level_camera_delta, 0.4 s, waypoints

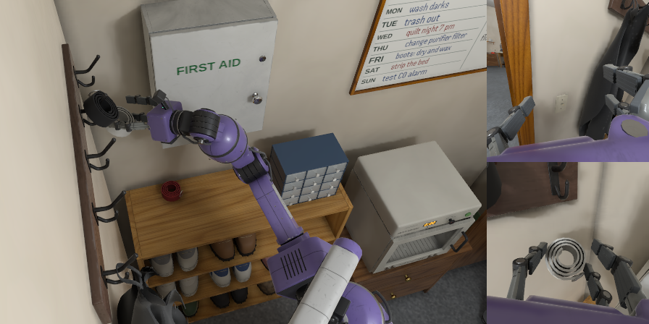R -261 928 872, -90 28 34, 42 26 87, 82. L 79 1104 72, -96 7 26, 22 -35 91, 128. Camera 1601, 5 78 62, 100 -7 0

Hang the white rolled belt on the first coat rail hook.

R521398521501495523490 L500500500
